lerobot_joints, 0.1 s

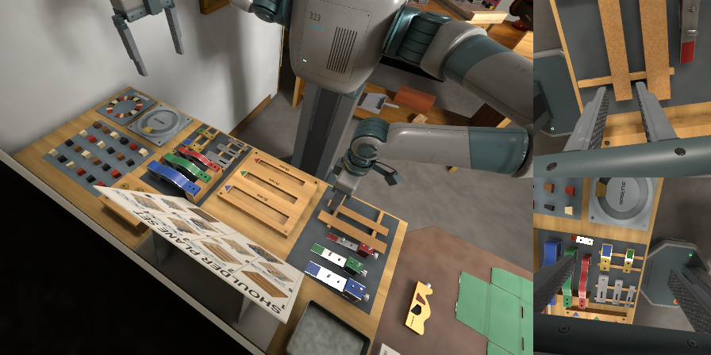R joints 131 67 -108 121 -66 99 -35, 449 -371 288, 0 0 -100, -100 1 0, 128. L joints 100 48 -115 132 -97 73 -8, 446 224 39, 0 0 -100, 100 -2 0, 38. Torso joints 729. Base. Camera 870 210 649, -51 -28 -81, -51 86 3
{"right_j1.pos": 130.6, "right_j2.pos": 66.7, "right_j3.pos": -107.6, "right_j4.pos": 121.2, "right_j5.pos": -66.3, "right_j6.pos": 98.9, "right_j7.pos": -35.2, "right_grip.pos": 100, "left_j1.pos": 100.1, "left_j2.pos": 48.3, "left_j3.pos": -114.7, "left_j4.pos": 132.3, "left_j5.pos": -96.6, "left_j6.pos": 72.8, "left_j7.pos": -7.8, "left_grip.pos": 30, "t1.pos": 729.0, "forward.pos": 0.0, "left.pos": 0.0, "turn_left.pos": 0.0}

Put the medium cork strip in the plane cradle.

{"right_j1.pos": 130.6, "right_j2.pos": 66.7, "right_j3.pos": -107.6, "right_j4.pos": 121.2, "right_j5.pos": -66.3, "right_j6.pos": 98.9, "right_j7.pos": -35.2, "right_grip.pos": 100, "left_j1.pos": 98.5, "left_j2.pos": 48.1, "left_j3.pos": -115.2, "left_j4.pos": 131.8, "left_j5.pos": -98.5, "left_j6.pos": 72.1, "left_j7.pos": -7.5, "left_grip.pos": 30, "t1.pos": 729.0, "forward.pos": 0.1, "left.pos": -0.1, "turn_left.pos": 0.0}
